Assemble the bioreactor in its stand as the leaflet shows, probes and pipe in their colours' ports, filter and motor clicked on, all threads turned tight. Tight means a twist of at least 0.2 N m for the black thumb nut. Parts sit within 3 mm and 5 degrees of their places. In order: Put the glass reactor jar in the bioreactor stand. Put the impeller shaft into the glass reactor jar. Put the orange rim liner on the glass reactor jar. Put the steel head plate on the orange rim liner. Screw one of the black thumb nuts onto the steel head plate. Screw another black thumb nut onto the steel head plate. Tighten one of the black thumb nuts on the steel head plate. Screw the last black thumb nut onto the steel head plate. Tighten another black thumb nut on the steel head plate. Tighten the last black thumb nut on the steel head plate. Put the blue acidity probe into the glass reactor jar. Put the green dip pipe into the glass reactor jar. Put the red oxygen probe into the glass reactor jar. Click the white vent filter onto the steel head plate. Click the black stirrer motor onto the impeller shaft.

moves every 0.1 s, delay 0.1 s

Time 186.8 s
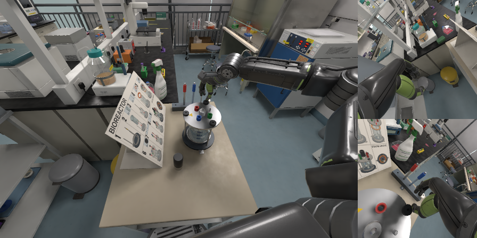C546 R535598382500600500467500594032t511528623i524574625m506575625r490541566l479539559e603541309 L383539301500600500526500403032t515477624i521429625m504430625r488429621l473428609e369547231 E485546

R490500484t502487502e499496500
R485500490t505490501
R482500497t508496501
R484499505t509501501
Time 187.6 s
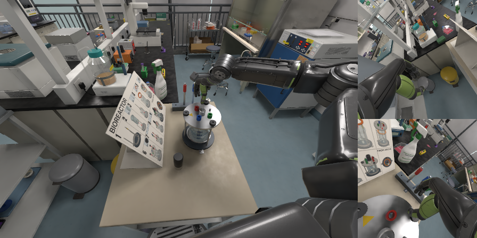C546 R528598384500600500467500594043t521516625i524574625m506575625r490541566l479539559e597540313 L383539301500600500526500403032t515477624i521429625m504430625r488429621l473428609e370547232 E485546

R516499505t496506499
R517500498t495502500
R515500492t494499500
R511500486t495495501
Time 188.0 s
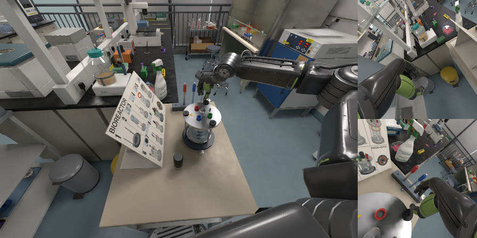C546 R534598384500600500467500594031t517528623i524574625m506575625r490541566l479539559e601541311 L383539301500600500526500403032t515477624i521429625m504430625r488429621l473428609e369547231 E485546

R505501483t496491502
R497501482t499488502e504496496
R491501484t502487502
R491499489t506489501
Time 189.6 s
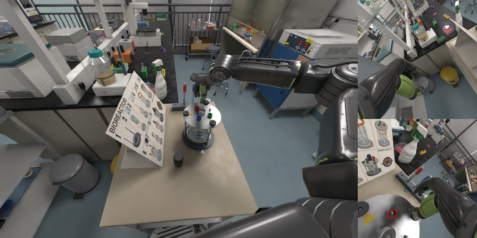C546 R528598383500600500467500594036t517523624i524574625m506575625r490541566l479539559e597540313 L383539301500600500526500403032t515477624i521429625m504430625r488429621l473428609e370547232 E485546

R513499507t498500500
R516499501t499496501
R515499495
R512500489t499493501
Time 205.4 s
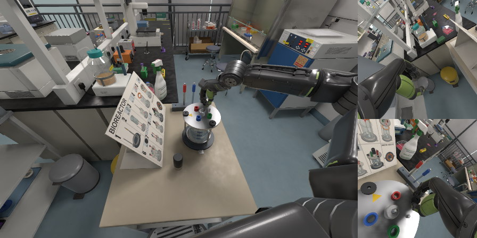C546 R534600373500600500466500594017t516532623i524564625m505565625r490540563l479539557e606542306 L383539301500600500526500403032t515477624i521429625m504430625r488429621l473428609e369547231 E485546

Rt502524491i498486496r500500497
Rt503528489i498484495m500482493r500500497l500500498
Rt503531486i497483494m499480491r500500497l500500498
Rt503533485i497482494l500500498
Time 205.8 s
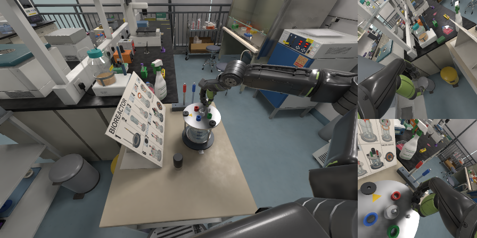C546 R534600374500600500466500594018t516531624i524564625m507565626r490540560l479540554e606542306 L382539301500600500526500403032t515477624i521429625m504430625r488429621l473428609e369547231 E485546

Ri497482493r500501498l500501498
hold
R500499498500504500500
R500498498500512500500m498480491r499501499l500501499e494494504
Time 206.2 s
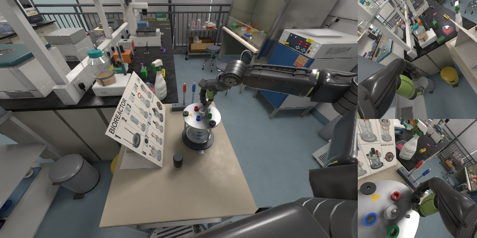C546 R534600374500600500467500594017t515531624i525563625m508565626r491541557l479541552e606542306 L383539301500600500526500403032t515477624i521429625m504430625r488429621l473428609e369547231 E485546

R500498498500519500500
R500498499500525500500
R501498499500526500500t507533485i496484494m497479490r500502499
R502498499501522499500t509531487i496486495m497480491
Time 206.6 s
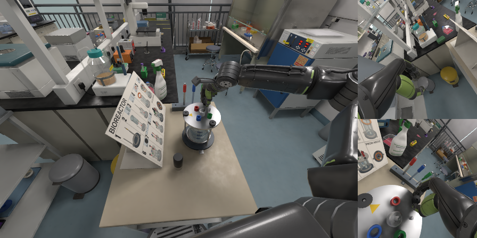C546 R534599374500600500496500600017t511532623i525562625m508565626r490541556l478542551e601540310 L383539301500600500526500403032t515477624i521429625m504430625r488429621l473428609e369547231 E485546

R502498499500515499500t510532486m498479491
R502498499500508500500t509534484i496484494m499479490
hold
hold
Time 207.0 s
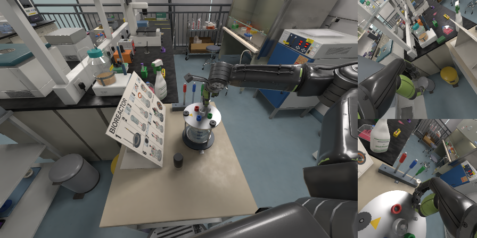C546 R534599374500600500515500599017t514531624i524563625m505564626r490543556l478542551e599539312 L383539301500600500526500403032t515477624i521429625m504430625r488429621l473428609e369547231 E485546

hold
R502498498500514500500i498482493m501482491e488495507
R502498498500526500500
R502498499500521500500
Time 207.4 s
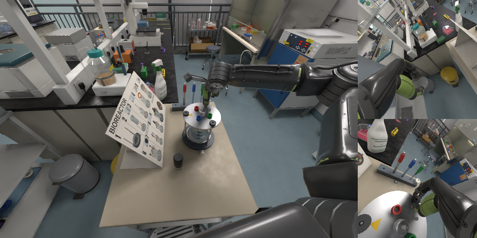C546 R534600373500600501528500596016t515532623i525563625m504563626r490543556l478542551e594538314 L383539301500600500526500403032t515477624i521429625m504430625r488429621l473428609e369547231 E485546

hold
hold
hold
R502498499500515500500
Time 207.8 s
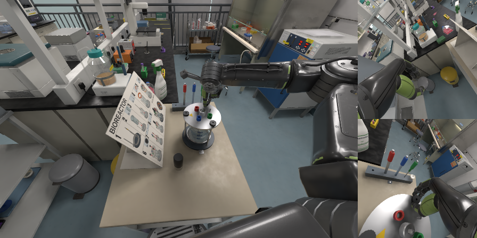C546 R534600373500600500539500592016t515532624i526563625m504563626r490543556l478542551e593538315 L383539301500600500526500403032t515477624i521429625m504430625r488429621l473428609e369547231 E485546

R502498499500527500500
R501498499500520499500
R501498499500508499500
R502498498e496496501
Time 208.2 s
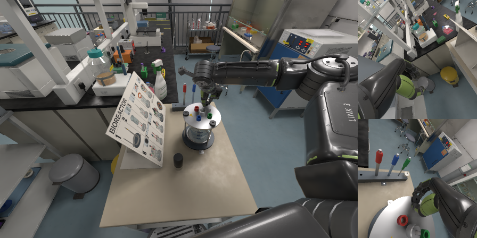C546 R534600373500600500561499579016t515532624i526563625m504563626r490543556l478542551e587538318 L383539301500600500526500403032t515477624i521429625m504430625r488429621l473428609e370547231 E485546

hold
hold
Ri495481492
Rt504526490i496486495m501486494
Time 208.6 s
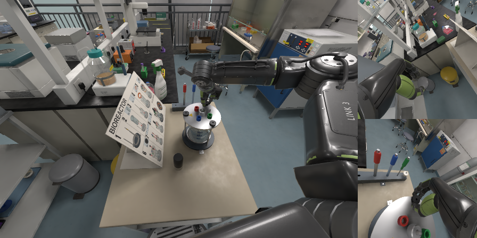C546 R534600373500600501562499579016t515532624i526563625m504563626r490543556l478542551e586537318 L383539301500600500526500403032t515477624i521429625m504430625r488429621l473428609e369547231 E485546

Rt501509497i499495498m501495498
Rt500499500i501501500m500501500
Rt500497500i501503500m499503500
Rt500496500i500505500m499504500
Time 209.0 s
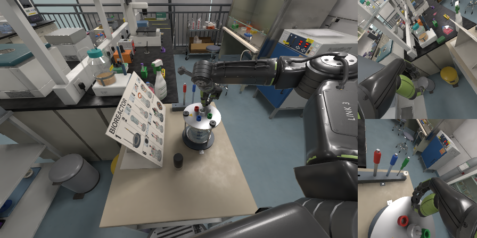C546 R534600373500600500562499578020t515530624i526565625m505565626r490543556l478542551e586537318 L383539301500600500526500403032t515477624i521429625m504430625r488429621l473428609e369547231 E485546

Rt500491500i500509500m500508499r500498504l501498502
Ri498508500m501506499r500499504l501497503
Rt500495500i498503500r500498507l500498505
Rm501501500
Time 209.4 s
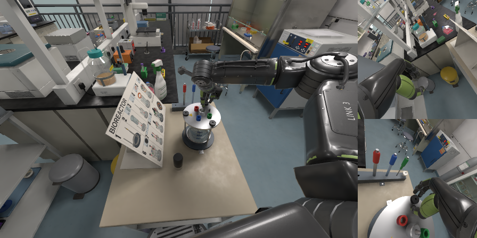C546 R534599374500600500562499578036t515522624i525574625m505572625r490541559l479539554e586537319 L382539301500600500526500403032t515477624i521429625m504430625r488429621l473428609e369547232 E485546

Rm501500500r500500503l500500502
Rr500500502l501500502
Rr500500502
hold
Rr500500502l500500502
R501497500
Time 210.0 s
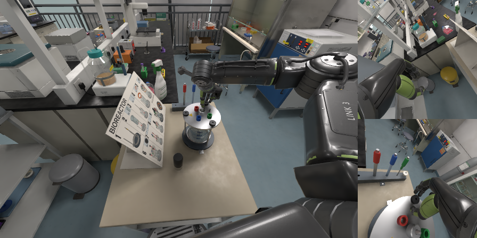C546 R534599373500600500562499578037t515521624i524573625m506573625r490541565l479539558e586537319 L383539301500600500526500403032t515477624i521429625m504430625r488429621l473428609e369547232 E485546

R501496500500497500500i499500500
R501496499500483500500
R501498499500467501500
R502499498499455501500e535505480
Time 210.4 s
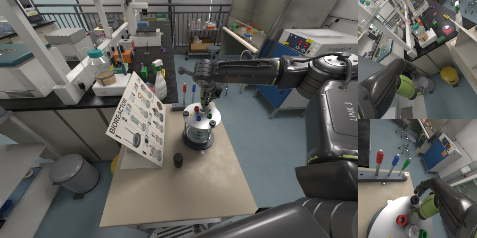C546 R534598374501600500548500588037t515521624i523573625m506573625r490541566l479539559e593538315 L383539301500600500526500403032t515477624i521429625m504430625r488429621l473428609e370547231 E485546

R502500498499450500500
R501500499500452500500
R500499499500459501500
R500501499500475501500
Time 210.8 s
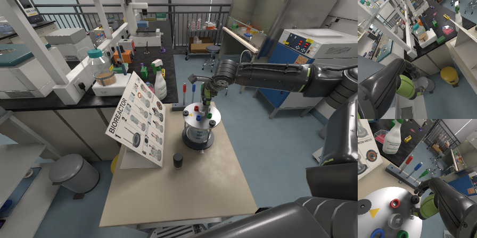C546 R534598374501600500480500598037t515521624i523573625m506573625r490541566l479539559e604541308 L382539301500600500526500403032t515477624i521429625m504430625r488429621l473428609e369547232 E485546

R500503500
R500502499
hold
hold
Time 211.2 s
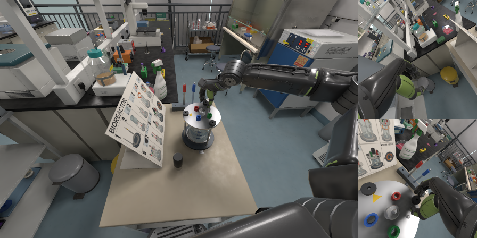C546 R534599374501600500466500594037t515521624i523573625m506573625r490541566l479539559e606542307 L382539301500600500526500403032t515477624i521429625m504430625r488429621l473428609e369547232 E485546

hold
Rt500505500i500495500m500495500
Rt500511500i500489500m500489500
Ri500489500m500489500
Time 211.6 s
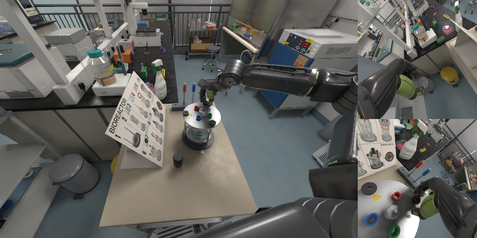C546 R534599374500600500467500594027t515525624i523568625m506568625r490541566l479539559e606542307 L382539301500600500526500403032t515477624i521429625m504430625r488429621l473428609e369547232 E485546

Rt500509500i500490500m500495500
Rt501503499i500497499m500497498r500500499
Rt502517494i498491496m500490495r500500497l500501498
Rt504530487i497485493m499484492l501500497
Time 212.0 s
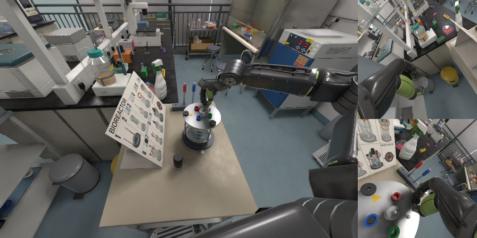C546 R534599374500600500467500594019t515530624i524564626m506566625r490541565l479539559e606542307 L383539301500600500526500403032t515477624i521429625m504430625r488429621l473428609e369547232 E485546

Rt504533485i497482493m499482492r500500497l501501497
Ri497481493m499481491r500500497l501501498
Rr500500497l500500498
Rr500500497l500500498
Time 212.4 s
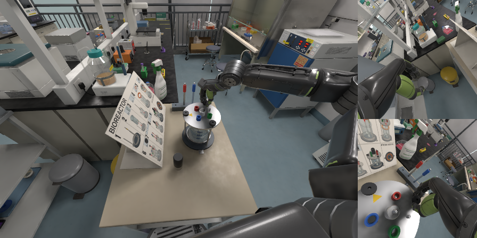C546 R534599373500600500467500594017t514532623i523563625m505565625r490541561l479540556e606542307 L383539301500600500526500403032t515477624i521429625m504430625r488429621l473428609e369547232 E485546

Rm500481492r500500497l500500498
hold
Rr500501497l500501498
hold
R501499499500501500500
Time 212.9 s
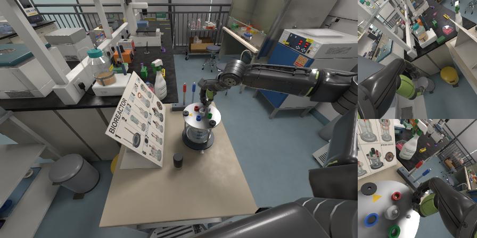C546 R534599374500600500467500594017t514532623i523563625m506565625r490541558l479541553e606542307 L382539301500600500526500403032t515477624i521429625m504430625r488429621l473428609e369547232 E485546

R501498499500507500500t505532485r499501499l500501499e497495502
R501498499500515500500
R501498499501522500500
R502498499501526500500
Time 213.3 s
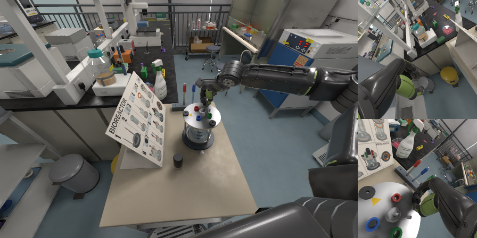C546 R534600373500600500481500598017t513532623i523563625m506565625r490542557l478542552e603541308 L383539301500600500526500403032t515477624i521429625m504430625r488429621l473428609e369547231 E485546

R502498499500525500500
R502498499500520500500
R503498499500512500500t509532485m499480491r500501499l500500499e490495506
hold
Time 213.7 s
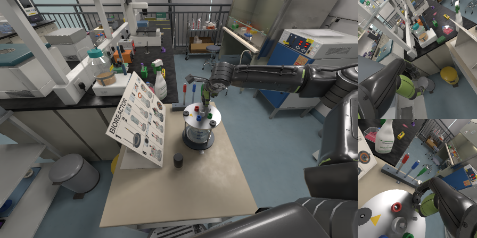C546 R534600373500600501512499599017t511532623i524563625m506566626r490542557l478542551e599539312 L383539301500600500526500403032t515477624i521429625m504430625r488429621l473428609e369547231 E485546

hold
R503498499500515500500
R504498499500527500500
R504498498500521499500
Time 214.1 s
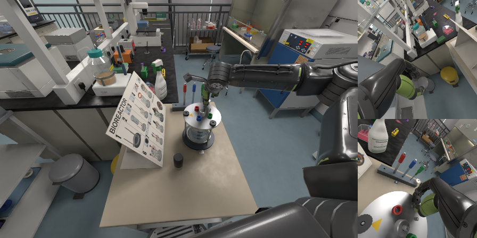C546 R533599374500600501527499596016t515532623i523561625m507566626r490543556l478542551e594538314 L383539301500600500526500403032t515477624i521429625m504430625r488429621l473428609e369547231 E485546

Ri498485494m498478489
hold
hold
R505498498499516500500
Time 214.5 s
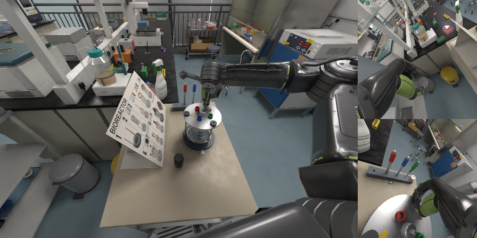C546 R534600373500600501539499592015t514533623i526561625m503565625r490543556l478542551e593538315 L383539301500600500526500403032t515477624i521429625m504430625r488429621l473428609e370547231 E485546

R505498499499528500500e477495511
R504498499500521500500
R505498498500509499500
Rt513531485i495486494m502478490
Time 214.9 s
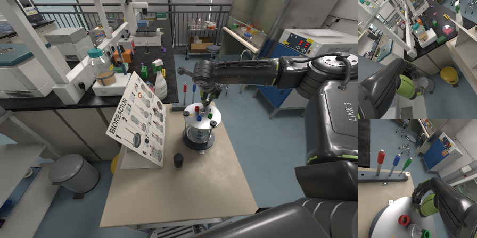C547 R533599373500600501561499580015t510533623i526559624m503566625r490543556l478542551e587537318 L383539301500600500526500403032t515477624i521429625m504430625r488429621l473428609e370547231 E485546

hold
hold
Ri495483493m499479491
Rt509525490i496487495m499484493
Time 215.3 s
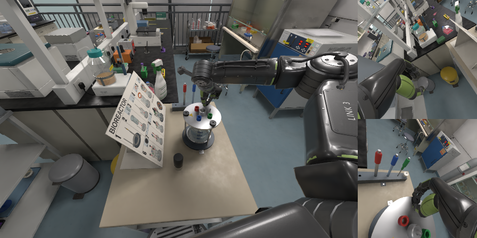C546 R533599373500600501561499579017t512532623i526561625m507565625r490543556l478542551e586537318 L383539301500600500525500403032t515477624i521429625m504430625r488429621l473428609e369547231 E485546

Rt503509498i499495499m500495498
Rt500499500i501501500m500501500
Rt500497500i500503500m500503500
Rt500496500i500505500m500505500
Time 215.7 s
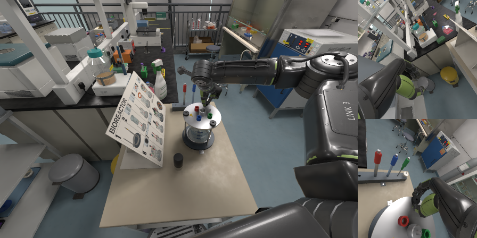C546 R534599373501600501562499579020t512530623i527563625m507567626r490543556l478542551e587537318 L383539301500600500526500403032t515477624i521429625m504430625r488429621l473428609e370547231 E485546

Rt502491500i499509499m500508499r500498504l501498504
Rt502492501i498509500m499504500r500499504l500499503
Rt502495501i498505500r500498507l501498506
Rl500499503
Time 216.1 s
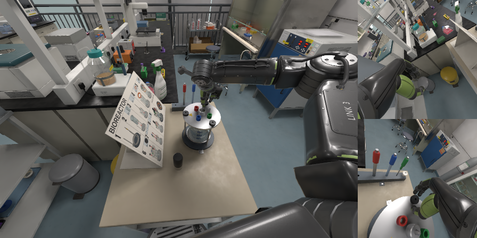C546 R534599374501600500562499578037t514521624i525573625m506573625r490541559l478540554e586537319 L382539301500600500526500403032t515477624i521429625m504430625r488429621l473428609e369547232 E485546

Rt501500500i499499500m500499500r500500504l500500503
Rr500500502l500500502
Rr500500502
hold
Rr500500501l501500501
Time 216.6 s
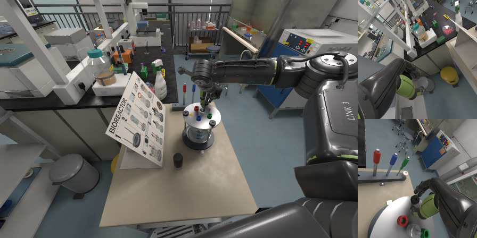C546 R534599374501600500562499578037t514521624i524573625m506572625r490540565l478539558e586537319 L383539301500600500526500403032t515477624i521429625m504430625r488429621l473428609e369547232 E485546

R501497499r500500501l501500501
R501496499500497501500
R501497499500483501500
R502498499500467500500
R502499499500455500500e534506481
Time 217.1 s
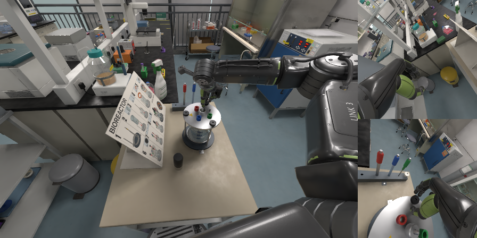C546 R534598373500600500547500588037t515521624i524573625m506572625r490540566l479539559e593538315 L383539301500600500526500403032t515477624i521429625m504430625r488429621l473428609e370547232 E485546

R501499499500450501500
R501500498500452501500
R501500499500459500500e520506485
R500501500500475500500
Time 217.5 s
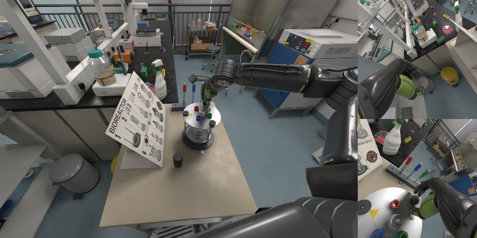C546 R534598374501600500480500598037t515521624i524573625m506572625r490540566l479539559e604541308 L382539301500600500526500403032t515477624i521429625m504430625r488429621l473428609e369547232 E485546

R500502500500491501500
hold
hold
hold
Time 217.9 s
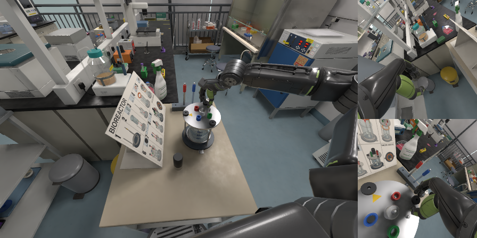C546 R534599374500600500466500594037t515521624i524573625m506572625r490540566l479539559e606541307 L382539301500600500526500403032t515477624i521429625m504430625r488429621l473428609e369547232 E485546

Rt500505500i500495500m500494500
Rt500511500i500489500m500488500
Rt500511500i500489500m500488500
Rt500510500i500490500m500498499
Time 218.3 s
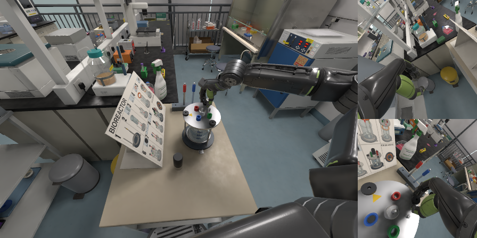C546 R534599374500600500466500594021t515529624i524565626m506565627r490540566l479539559e606541307 L382539301500600500526500403032t515477624i521429625m504430625r488429621l473428609e369547232 E485546

Rt501504498i499498499m500495497
R501500497t502519493i498493497m499489495r500500497l500500498
Rt504529487i497487494m499483492
Rt504531486i498484493m499481491r500500497l501500497
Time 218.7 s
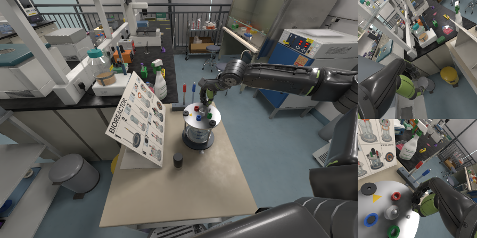C546 R534599374500600500466500594018t515531623i524564625m506566626r490540564l479539558e606541306 L383539301500600500526500403032t515477624i521429625m504430625r488429621l473428609e369547232 E485546

Rt503528488i498485494m500482492r500500497
Rt503529488m500481492l501501498
Rt502522492i498489497m500484494r500500497l500500498
R501499499t503524490i498489496m499484493l500500498
Rt503527488i497487495m499482492r500501497l500500498
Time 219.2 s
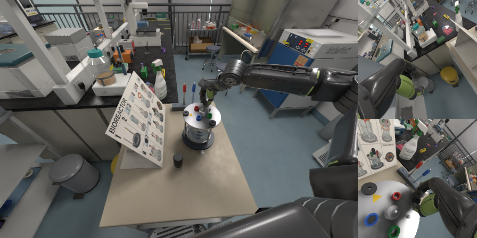C546 R534599374500600500466500594018t515532623i524563625m506566626r490540560l479540554e606541306 L383539301500600500526500403032t515477624i521429625m504430625r488429621l473428609e369547232 E485546

Rt502520492i498490497m499485494l500501498
Ri498490497r500501497l500501498
R501499499500501500500t503526490i498487496m500483493
R501499499500508500500t503529487i497485494m500481491r500501498l500501499
R501499499500516500500t503531486l500501499
R502499499500522500500r499501499
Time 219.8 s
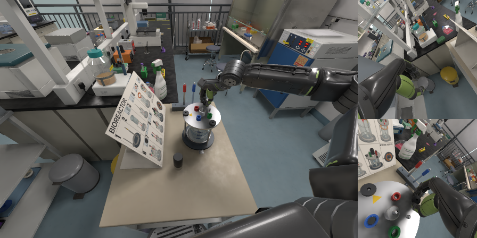C546 R534599374500600500473500596018t514531623i524563624m507566625r490542556l478541551e604541308 L382539301500600500526500403032t515477624i521429625m504430625r488429621l473428609e369547232 E485546

R502498499500526500500t505531486m499480491r499501499
R502498499501524500500
R503498499501520500500t509531486r500501500e486494509
R503498499500512500500
